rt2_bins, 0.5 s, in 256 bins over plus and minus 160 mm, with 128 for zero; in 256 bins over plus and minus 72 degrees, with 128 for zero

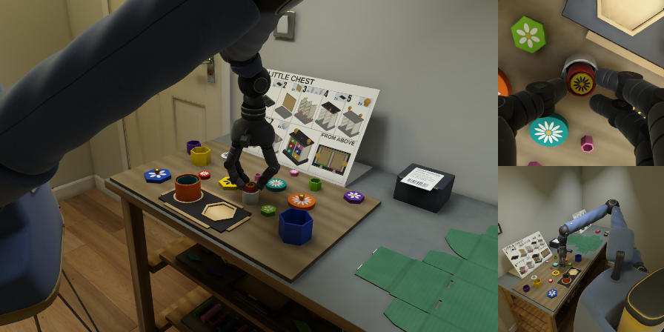R 646 -23 70, 0 2 -100, -77 64 1, 24, tips 0 -25 176, 15 23 178, -15 20 178. Base. Camera 300 -876 545, 33 84 -42, 93 -36 2

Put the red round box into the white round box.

0 128 128 128 128 128 128 207 128 125 127 128 133 128 128 130 128 128 128 128
